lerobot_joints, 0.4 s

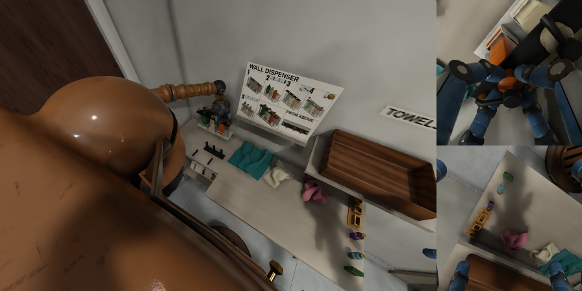R joints 83 74 -70 127 88 -115 -49, 487 -454 468, 0 0 -100, 0 100 0, 195, tips 0 -110 179, 109 0 179, 0 109 179, -109 0 179. L joints 76 76 -101 88 72 -70 -65, 671 599 198, 16 3 -99, -17 99 0, 27, tips 0 24 179, 22 0 177, -1 -23 177, -24 1 178. Torso joints 511. Base. Head 45 53. Camera 88 53 947, 42 42 -80, 71 -70 0
{"right_j1.pos": 82.9, "right_j2.pos": 73.7, "right_j3.pos": -70.1, "right_j4.pos": 126.8, "right_j5.pos": 88.1, "right_j6.pos": -115.3, "right_j7.pos": -49.4, "right_grip.pos": 100, "right_thumb_x.pos": 0.0, "right_thumb_y.pos": -109.6, "right_thumb_z.pos": 178.9, "right_index_x.pos": 109.4, "right_index_y.pos": -0.1, "right_index_z.pos": 179.0, "right_middle_x.pos": 0.1, "right_middle_y.pos": 109.4, "right_middle_z.pos": 179.0, "right_ring_x.pos": -109.4, "right_ring_y.pos": -0.1, "right_ring_z.pos": 179.0, "left_j1.pos": 76.4, "left_j2.pos": 75.7, "left_j3.pos": -101.2, "left_j4.pos": 87.8, "left_j5.pos": 71.6, "left_j6.pos": -69.7, "left_j7.pos": -64.8, "left_grip.pos": 14, "left_thumb_x.pos": 0.0, "left_thumb_y.pos": 23.6, "left_thumb_z.pos": 179.0, "left_index_x.pos": 22.3, "left_index_y.pos": 0.1, "left_index_z.pos": 177.3, "left_middle_x.pos": -0.5, "left_middle_y.pos": -22.7, "left_middle_z.pos": 176.9, "left_ring_x.pos": -23.8, "left_ring_y.pos": 0.8, "left_ring_z.pos": 178.4, "t1.pos": 511.0, "forward.pos": 0.0, "left.pos": 0.0, "turn_left.pos": 0.0, "pan.pos": 45.2, "tilt.pos": 53.3}

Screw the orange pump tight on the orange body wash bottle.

{"right_j1.pos": 82.9, "right_j2.pos": 73.8, "right_j3.pos": -70.1, "right_j4.pos": 126.8, "right_j5.pos": 88.2, "right_j6.pos": -115.4, "right_j7.pos": -49.4, "right_grip.pos": 100, "right_thumb_x.pos": 0.0, "right_thumb_y.pos": -109.6, "right_thumb_z.pos": 178.9, "right_index_x.pos": 109.3, "right_index_y.pos": -0.1, "right_index_z.pos": 179.0, "right_middle_x.pos": 0.1, "right_middle_y.pos": 109.3, "right_middle_z.pos": 179.0, "right_ring_x.pos": -109.3, "right_ring_y.pos": -0.1, "right_ring_z.pos": 179.0, "left_j1.pos": 75.9, "left_j2.pos": 78.6, "left_j3.pos": -104.4, "left_j4.pos": 88.1, "left_j5.pos": 74.0, "left_j6.pos": -66.6, "left_j7.pos": -99.5, "left_grip.pos": 6, "left_thumb_x.pos": 0.0, "left_thumb_y.pos": 8.7, "left_thumb_z.pos": 171.0, "left_index_x.pos": 4.7, "left_index_y.pos": 0.2, "left_index_z.pos": 168.0, "left_middle_x.pos": 0.5, "left_middle_y.pos": -5.9, "left_middle_z.pos": 169.1, "left_ring_x.pos": -3.7, "left_ring_y.pos": -0.6, "left_ring_z.pos": 167.0, "t1.pos": 510.0, "forward.pos": -0.1, "left.pos": 0.1, "turn_left.pos": 0.0, "pan.pos": 45.2, "tilt.pos": 53.3}
